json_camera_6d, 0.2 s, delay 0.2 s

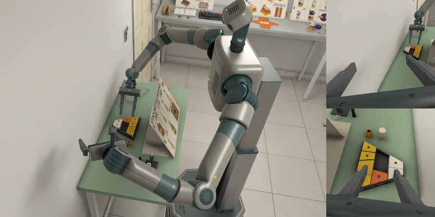R -230 35 1836, -14 99 4, -98 -15 9, 66. L -260 123 1171, -43 -18 88, 90 -15 41, 128. Base. Camera 1350, 5 -74 -67
{"right": {"position": [-0.230, 0.035, 1.836], "rotation": [-0.098, 0.031, -0.995, -0.985, -0.146, 0.093], "gripper": 0.066}, "left": {"position": [-0.260, 0.123, 1.171], "rotation": [-0.062, -0.971, -0.231, 0.901, -0.154, 0.405], "gripper": 0.128}, "base": [0.000, 0.000, 0.000]}

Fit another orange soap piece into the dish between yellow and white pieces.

{"right": {"position": [-0.174, -0.060, 1.864], "rotation": [-0.159, 0.007, -0.987, -0.967, -0.205, 0.154], "gripper": 0.066}, "left": {"position": [-0.260, 0.122, 1.171], "rotation": [-0.062, -0.971, -0.231, 0.901, -0.154, 0.406], "gripper": 0.128}, "base": [0.000, 0.000, 0.000]}
